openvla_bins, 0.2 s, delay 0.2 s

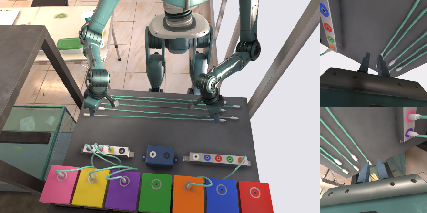R -281 19 920, -32 57 76, -26 72 -65, 22. L 241 49 927, 35 65 67, -7 -70 71, 22. Base. Camera 881, -1 -53 -85

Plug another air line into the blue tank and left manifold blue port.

121 127 144 141 105 125 52 131 126 138 141 151 132 52 128 128 128
